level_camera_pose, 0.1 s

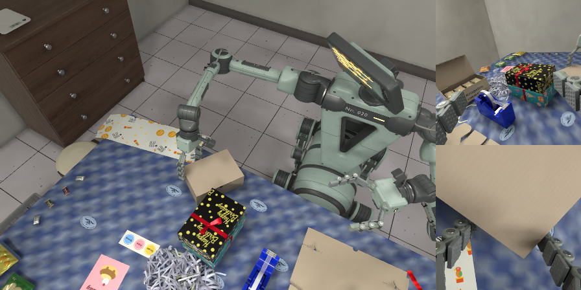R -97 925 596, -3 97 -25, -53 -23 -82, 86. L 327 720 351, -98 7 -17, -17 1 99, 116. Camera 972, 0 79 61, 100 -1 0
R476731399497597475447477418086 L582680338402507483483501599116

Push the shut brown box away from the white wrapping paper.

R485731403495597477436479426086
